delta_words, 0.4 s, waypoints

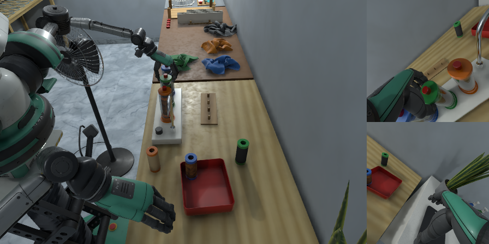R -111 502 272, 0 100 0, 100 0 0, 96, tips 15 -12 123, 21 106 124, 4 106 125, -13 107 122, -28 104 102. L -107 620 1005, -1 100 0, -100 -1 8, 49, tips 13 -14 124, 20 -80 125, 3 -76 125, -13 -72 122, -28 -74 109. Base. Camera 806, -3 66 75, 100 4 0

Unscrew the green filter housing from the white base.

R near 2 tipaway 0t500500500 L right 1 down 1 near 6 ccw 39 close 15t509473494i500518497m501507499r500500500l500500500 B500500500
